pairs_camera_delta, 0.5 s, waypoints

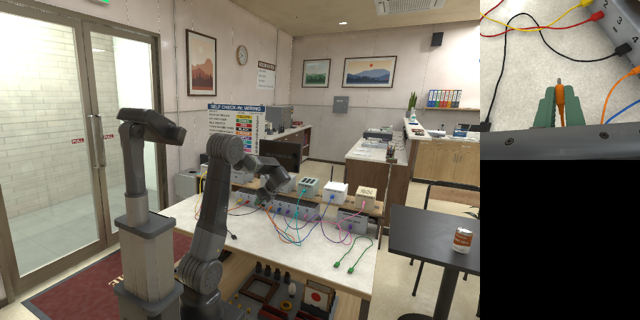R 89 215 1336, -41 61 68, 80 -12 59, 11. Base. Camera 656, 2 -97 -24

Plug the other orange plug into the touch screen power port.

position x=+39 y=-35 z=+16 rotation rx=-1.1 ry=+33.3 rz=+7.8 grip=-11 | base forward=+0 left=+0 turn_left=+0.0
